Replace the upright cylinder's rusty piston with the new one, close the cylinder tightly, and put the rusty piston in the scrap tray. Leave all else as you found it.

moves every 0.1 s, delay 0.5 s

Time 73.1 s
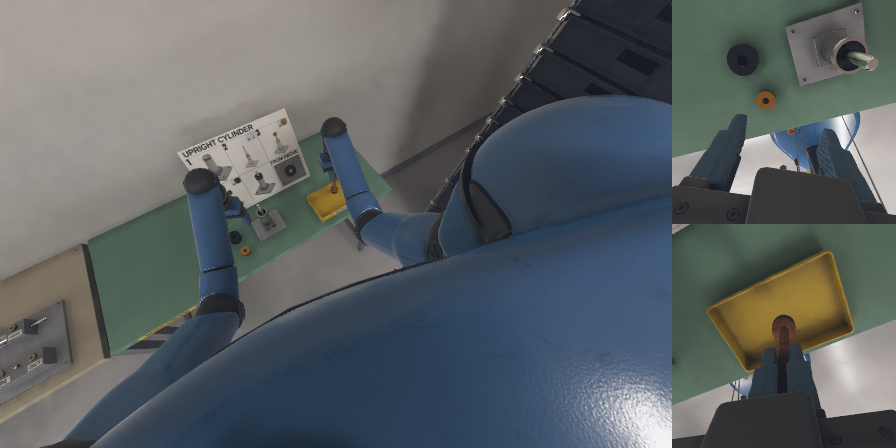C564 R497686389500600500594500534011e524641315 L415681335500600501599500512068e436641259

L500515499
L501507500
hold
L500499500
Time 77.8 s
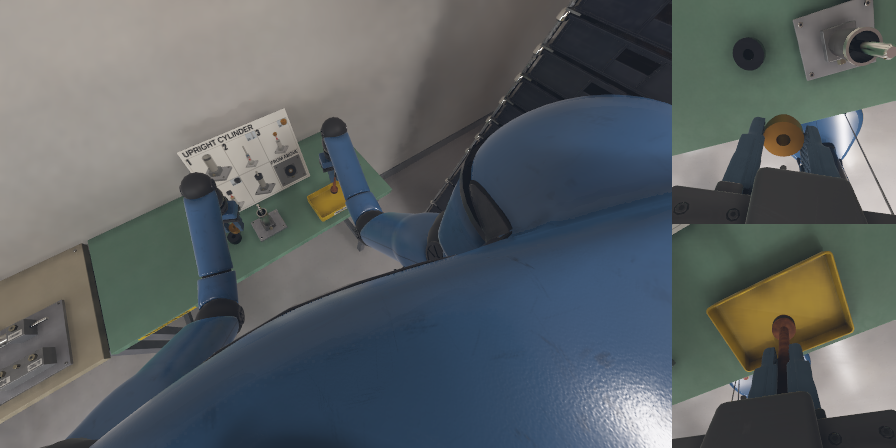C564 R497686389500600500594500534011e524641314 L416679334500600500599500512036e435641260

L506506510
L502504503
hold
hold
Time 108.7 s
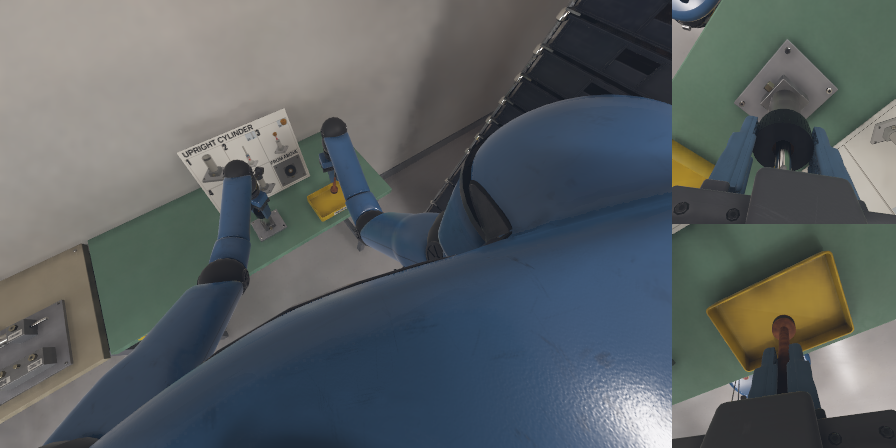C564 R497686389500600500594500534011e524641314 L429695356500600500409500542049e439629277

hold
L500500499500521501500
L500500499500542500500
L500500500500549500500
L500500500500549500500
L500500500500550500500
L500500500500550500500
L500500500501550500500
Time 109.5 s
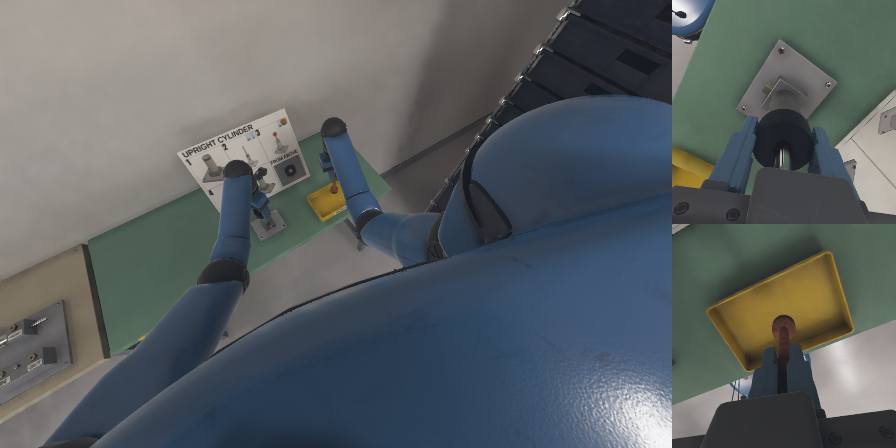C564 R497686389500600500594500534011e524641314 L429695356500600500421500561049e439629277

L500500499501549500500
L500500499500549500500
L500500500500549500500
L500500500500550500500
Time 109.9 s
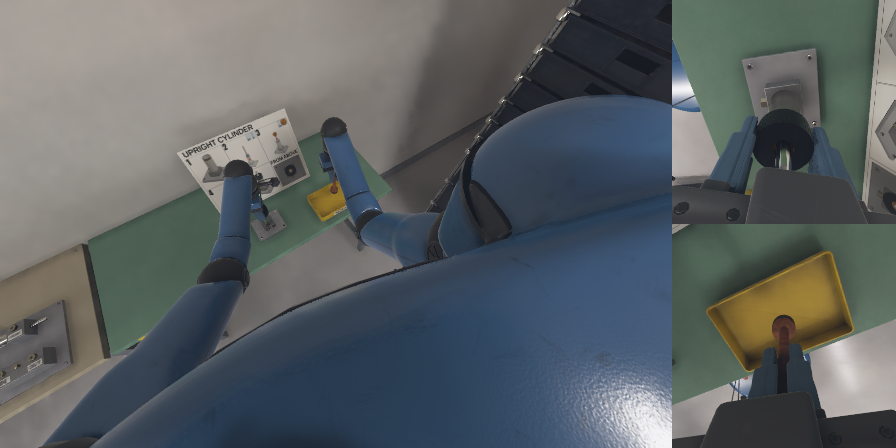C564 R497686389500600500594500534011e524641314 L429696356500600500484500599049e439629278

L500500499500550500500
L500500499500549499500
L500500499500549499500
L500500499500550499500
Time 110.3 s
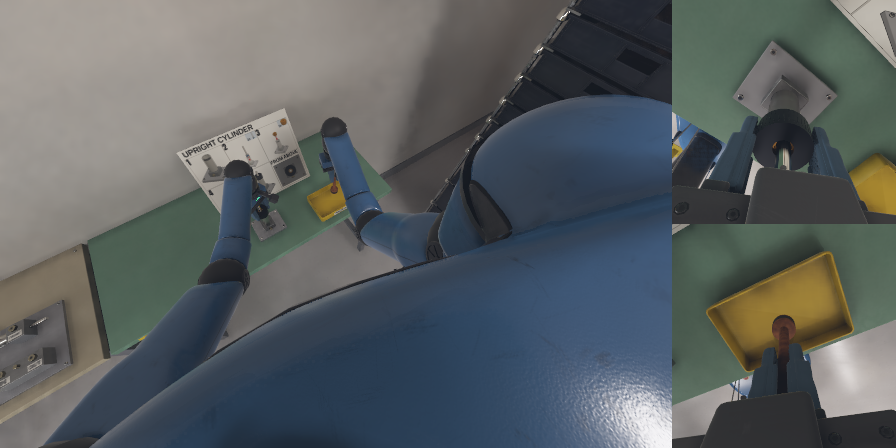C564 R497686389500600500594500534011e524641314 L429696356500600500556500583049e439629277

L500500499500550499500
L500500499500549499500
L500500499500549499500
L500500499500549499500
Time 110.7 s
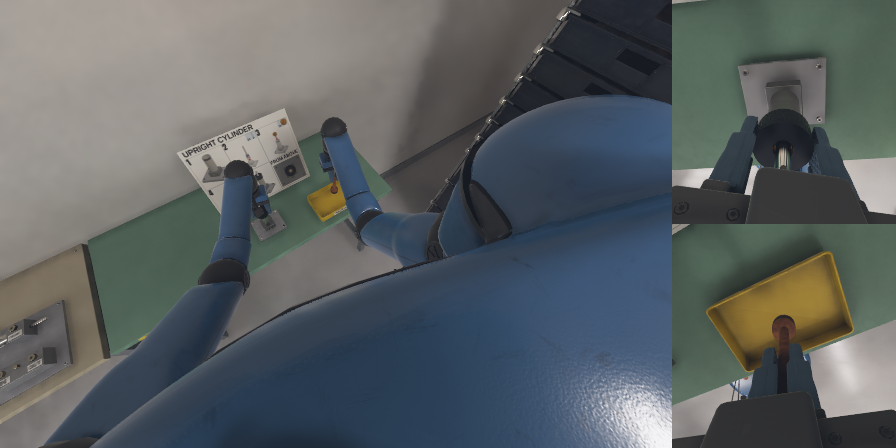C564 R497686389500600500594500534011e524641314 L429696356499600500598501522049e439629277

L500500499500549499500
L500500499500548500500
L501499500500545500500
L501499500500543500500
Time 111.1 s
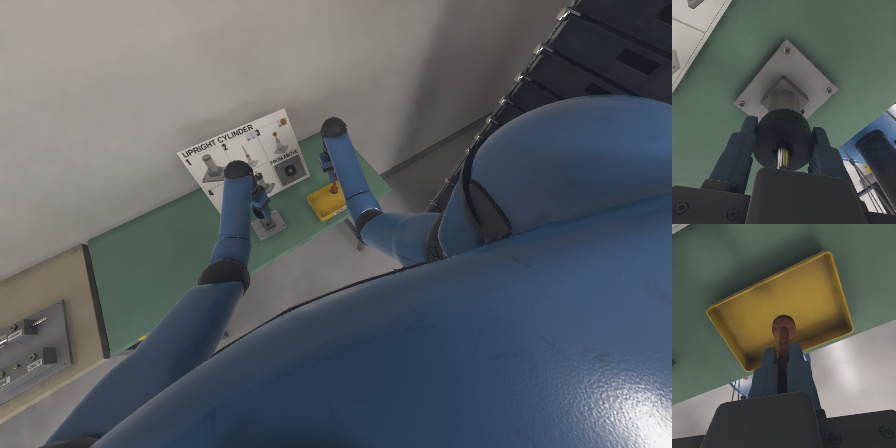C564 R497686389500600500594500534011e524641314 L429696356500600500586501449049e439629277

L501499500500542501500
L501499499500528501490
L501499499500511500490
L500499499500503500490
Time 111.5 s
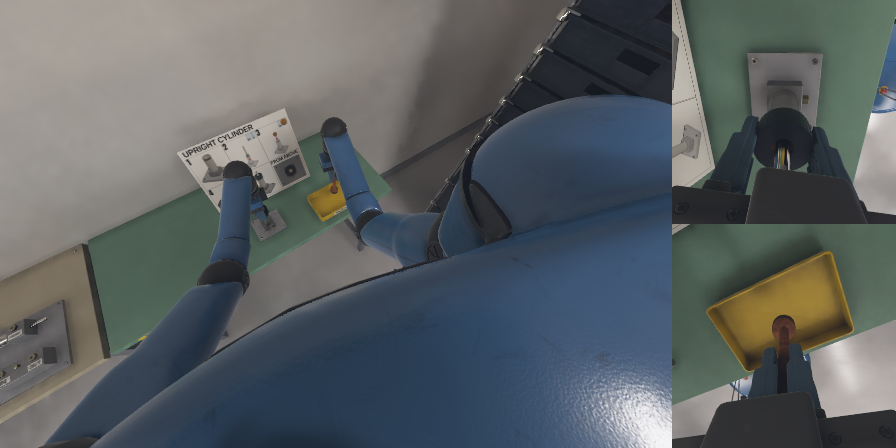C564 R497686389500600500594500534011e524641314 L429696356500600500533500406048e439629277

L500499499500502500500
hold
hold
hold
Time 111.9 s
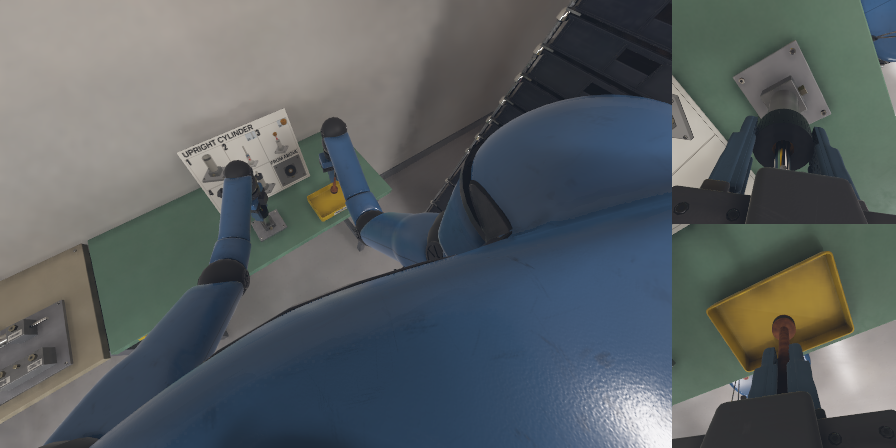C564 R497686389500600500594500534011e524641314 L429696356500600500489500401049e439629277

L500499499500514500500
L500499499500526500500
L500500499500519500500
L501500499500509500500
hold
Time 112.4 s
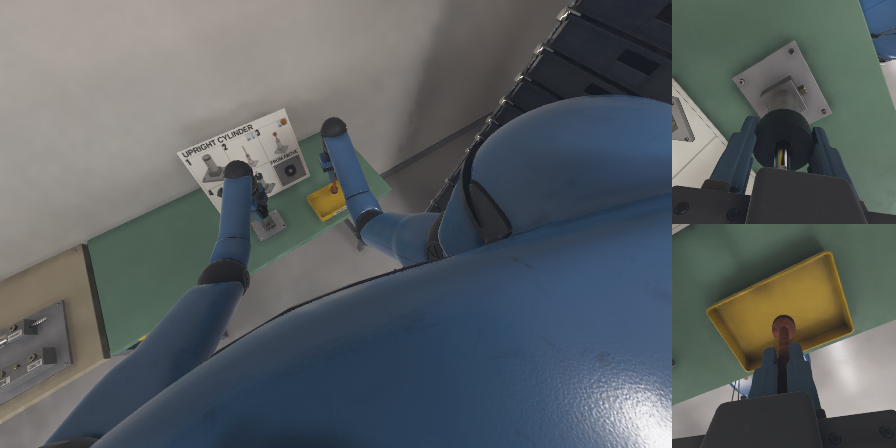C564 R497686389500600500594500534011e524641314 L429696356500600500487500401049e439629277

hold
L500500499500504500526
hold
L500500499500504500500
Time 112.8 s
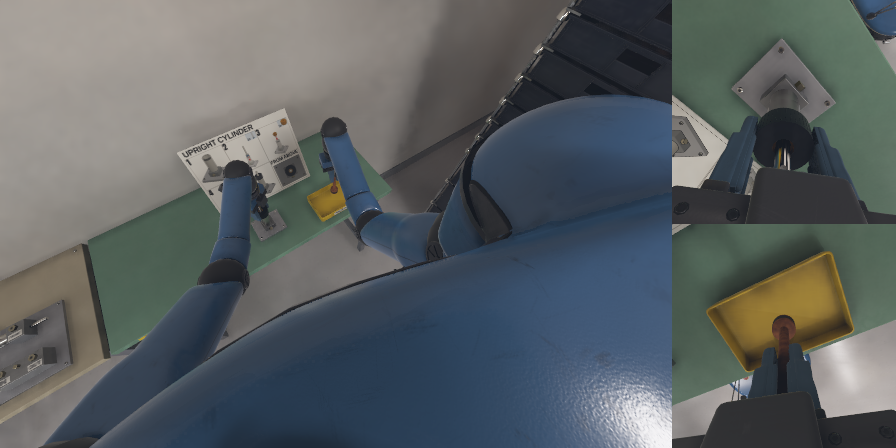C564 R497686389500600500594500534011e524641314 L429696356500600500466500406049e439629277

L501498499
L500487500
L500475500
L500468500500501500500
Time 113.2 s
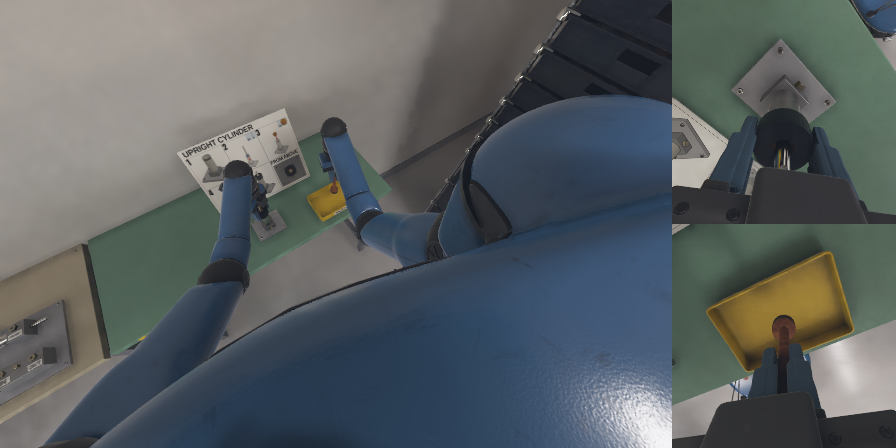C564 R497686389500600500594500534011e524641314 L429696356500600500465500406049e439629277

L500467499
L497472499
L492480498500499500519
L482487496500496500500
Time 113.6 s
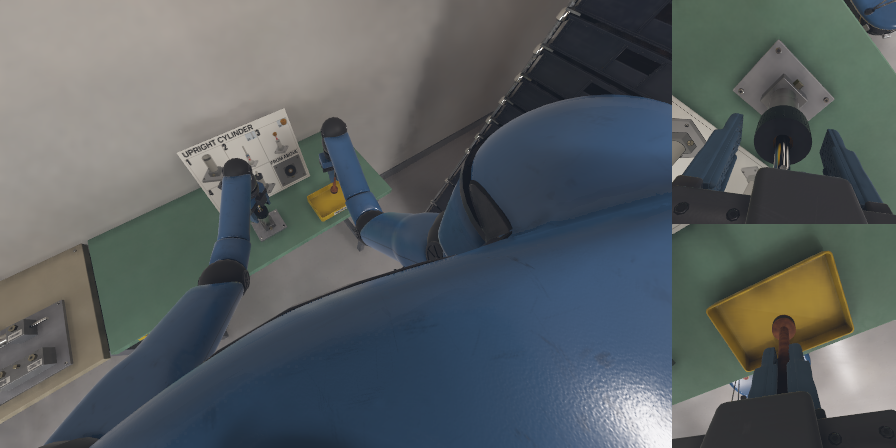C564 R497686389500600500594500534011e524641314 L429692356500600500462500407075e439629277

L471493494500491500500
L460498491499487500500
L454500490499485500500
L453501490500484500500
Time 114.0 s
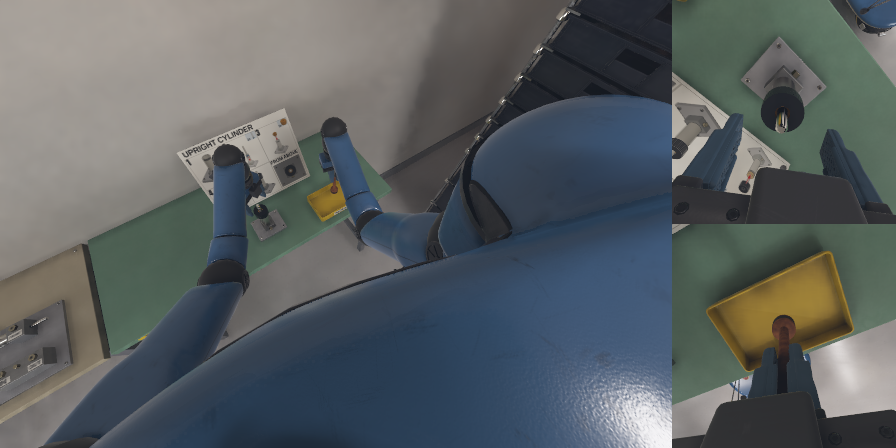C564 R497686389500600500594500534011e524641314 L428679356500600500462500408075e439629277

L455501490500485500500
L460501491500487500500
L468500492500489500500
L478500494500492501500
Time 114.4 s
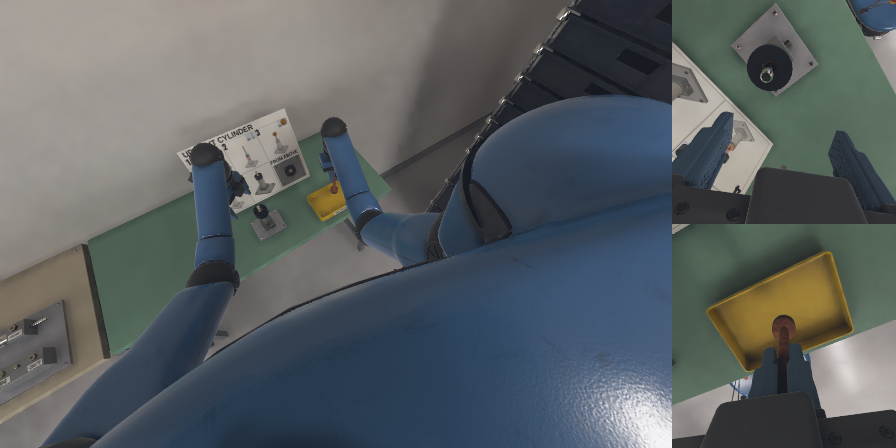C564 R497686389500600500594500534011e524641314 L414677353500600500476500403094e434629276

L486500497500495501500
L493500498
L498499499
hold
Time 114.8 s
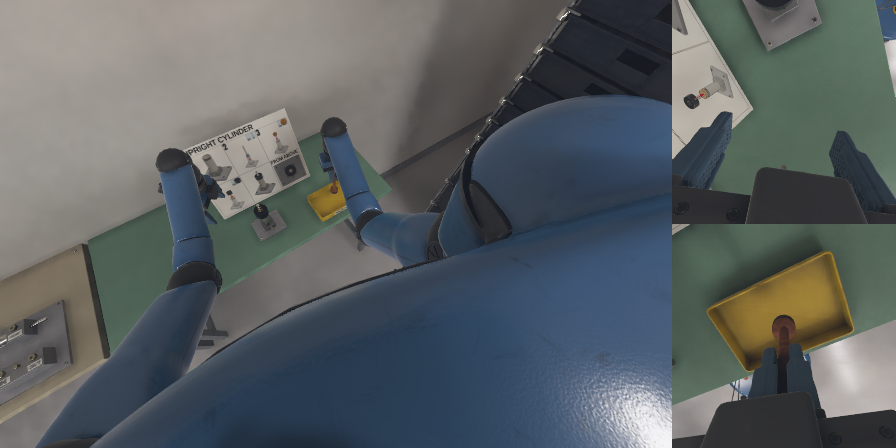C564 R497686389500600500594500534011e524641314 L395677349501600500498500400094e425628275

hold
R500513500
R500526500
R500529499
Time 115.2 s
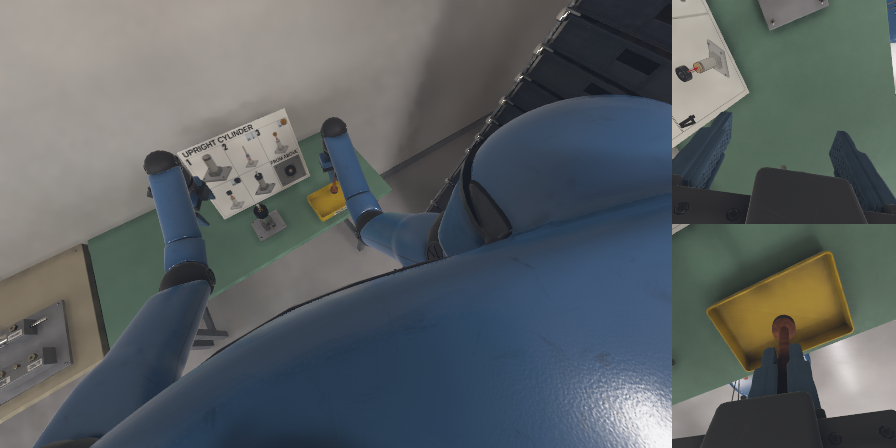C564 R497686389500600500594500534011e524641314 L390677347500600500504500400094e422627275

R500525499500500500500
R500519499
R500513500500500500539
R500506499
hold
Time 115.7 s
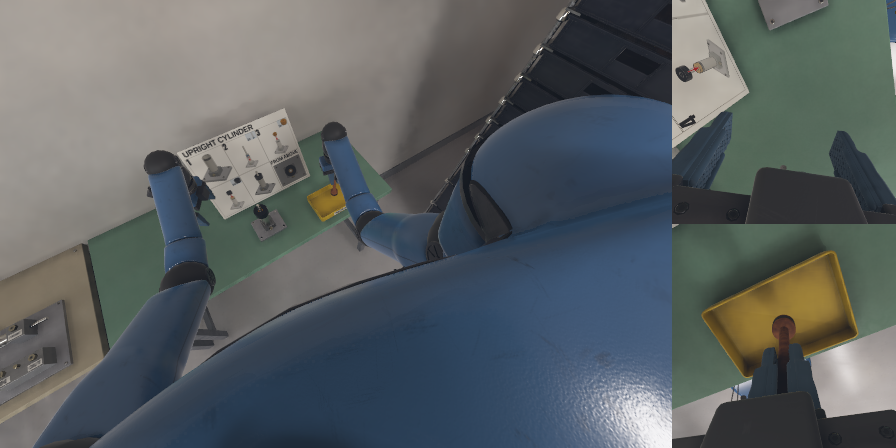C564 R497692389500600500594500534011e524641314 L390677348500600500504500400094e422627275

hold
R500500500
hold
hold
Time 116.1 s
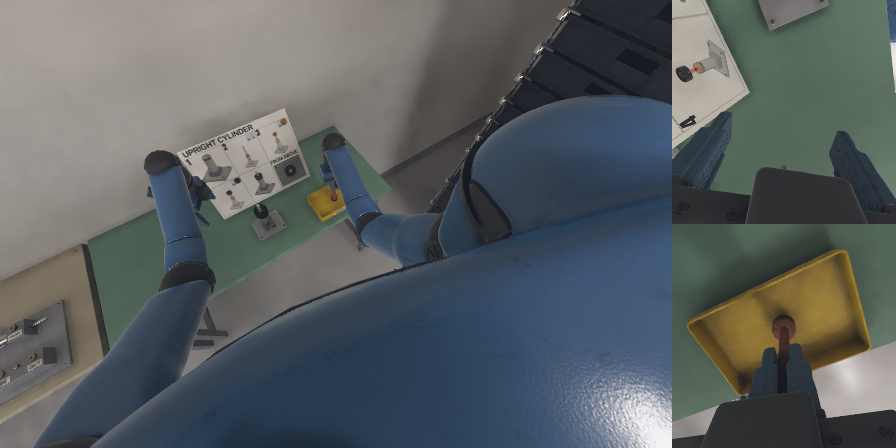C564 R497702389500600500594500534011e524641314 L390677347500600500504500400094e422627275

hold
R500486500
R500472500
R500466500
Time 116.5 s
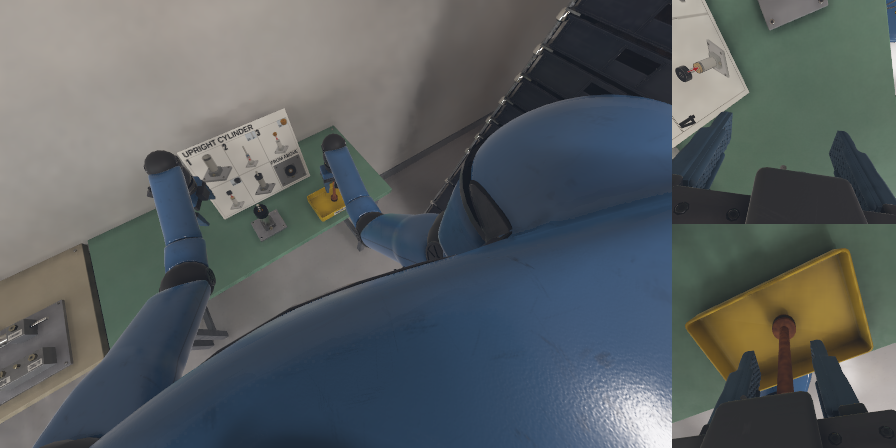C564 R497702389500600500594500534050e524641314 L390677348500600500504500400094e422627275

R501467498500500500540
R503474493500500500540
R505483486499500500540
R509490474499500500540
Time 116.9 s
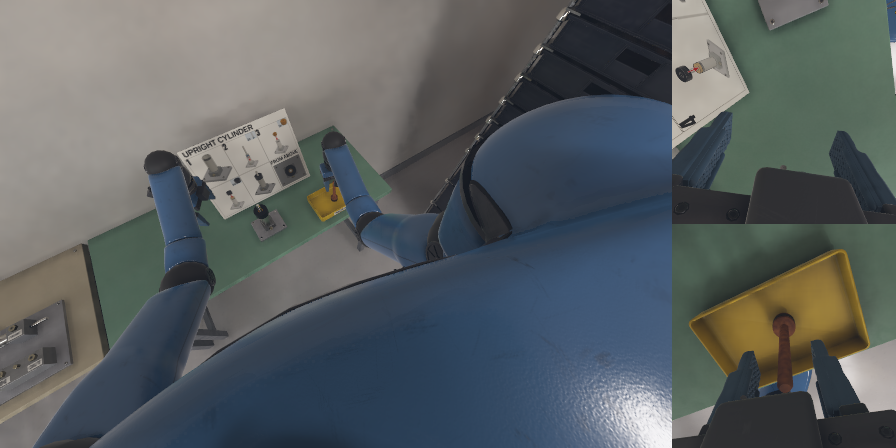C564 R497698389500600500594500534050e524641313 L390677347500600500504500400094e422627275

R513494465500500500532
R513497464
R511499470
R507502478
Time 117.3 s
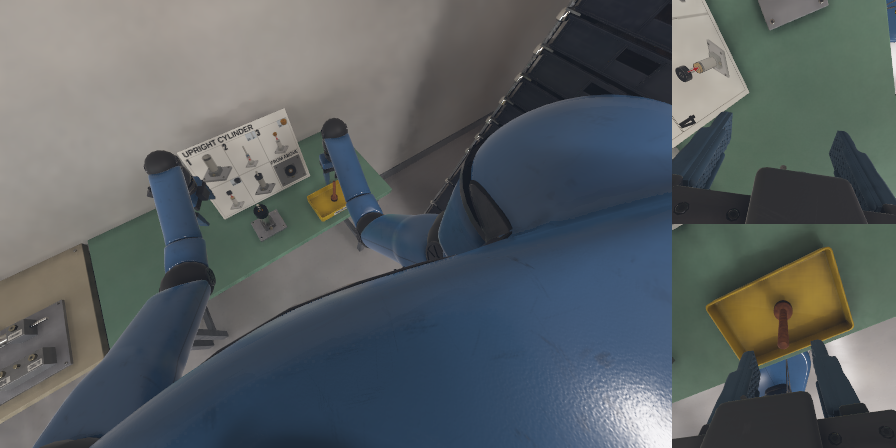C564 R498685387500600500594500534054e525641313 L390677347500600500504500400094e422627275

R505504486
R502503493
hold
hold
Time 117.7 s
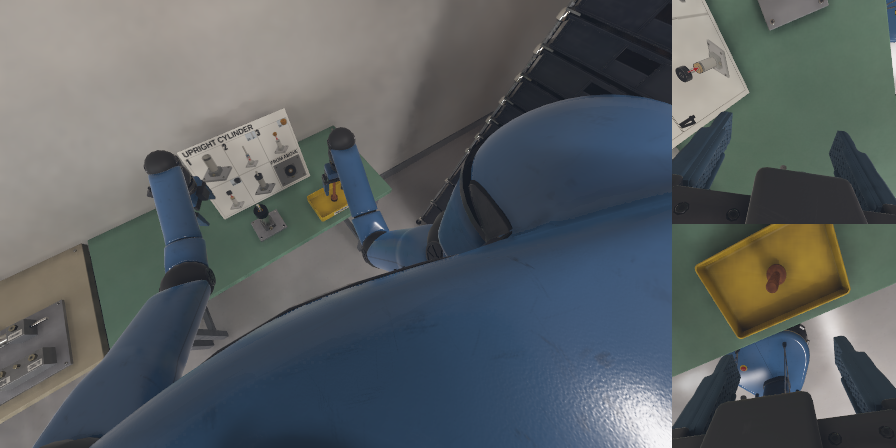C564 R503683373499600501594500534093e529647302 L390677348500600500504500400094e422627275

hold
hold
hold
hold
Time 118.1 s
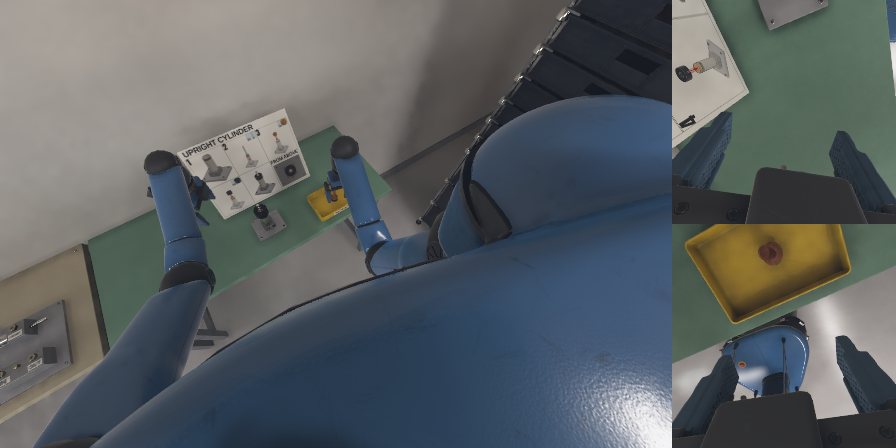C564 R505684367499600500594500534093e531649296 L390677348500600500504500400094e422627275

hold
hold
hold
hold
hold
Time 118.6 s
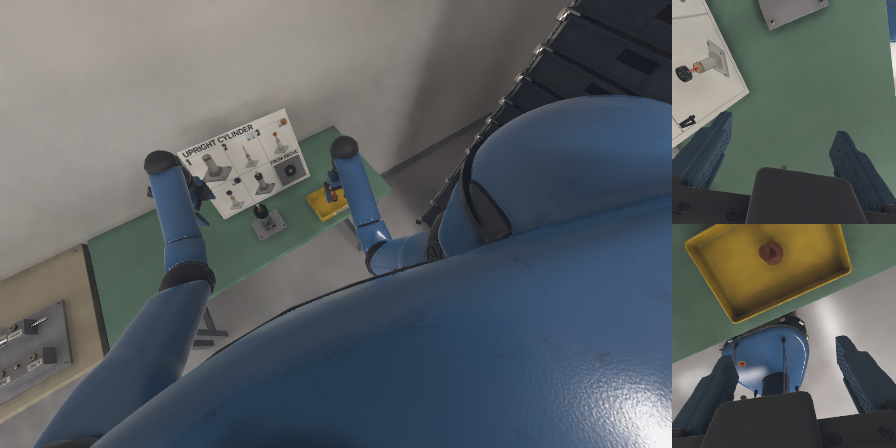C564 R504684368500600500594500534093e531649296 L390677348500600500504500400094e422627275

hold
hold
hold
hold
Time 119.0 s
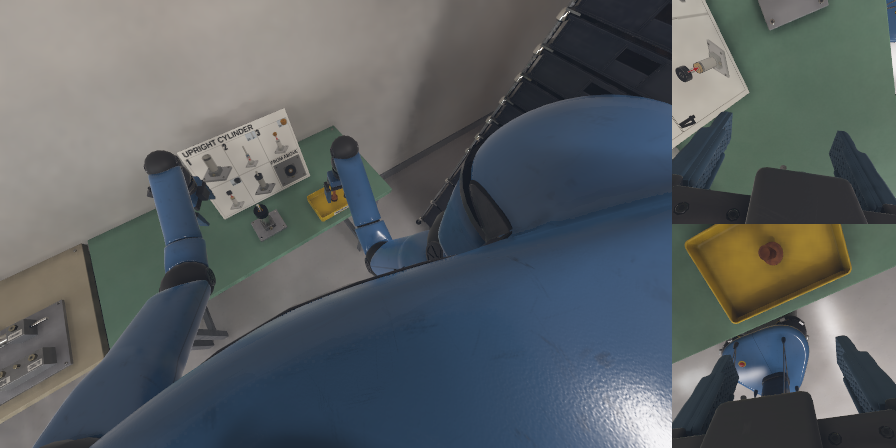C564 R504684368500600500594500534093e531649296 L390677347500600500504500400094e422627275

hold
hold
hold
hold
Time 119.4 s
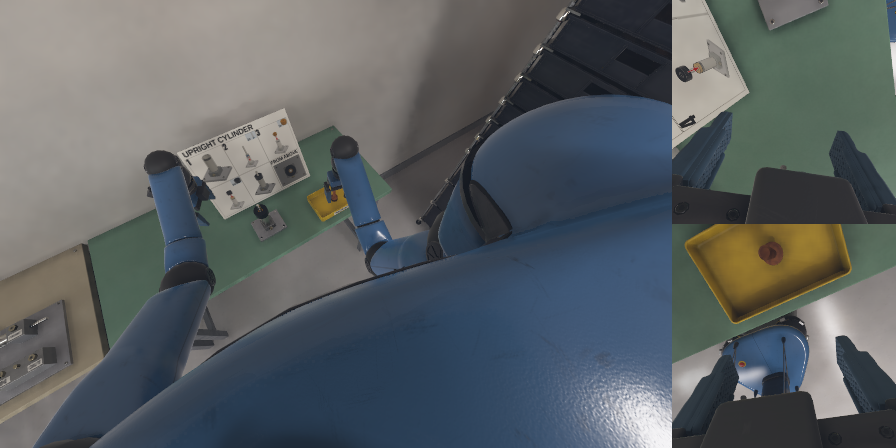C564 R504684368500600500594500534093e531649296 L390677348500600500504500400094e422627275

done
